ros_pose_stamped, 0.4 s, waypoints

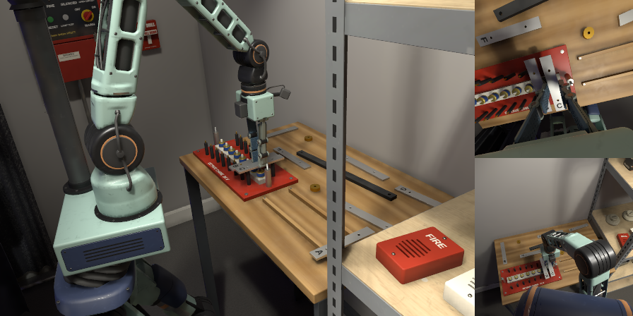R 376 135 83, -1 -1 -100, 22 -98 0, 24. Base. Camera 109 -840 577, 19 88 -44, 96 -25 -10
pose: {position: {x: 0.3761, y: 0.1352, z: 0.0830}, orientation: {x: 0.994, y: 0.109, z: -0.004, w: 0.003}}
gripper: {position: 0.0239}
base: {forward: 0.0000, left: 0.0000, turn_left: 0.000}

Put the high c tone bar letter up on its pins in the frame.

pose: {position: {x: 0.3761, y: 0.1351, z: 0.0806}, orientation: {x: 0.994, y: 0.109, z: -0.004, w: 0.002}}
gripper: {position: 0.0142}
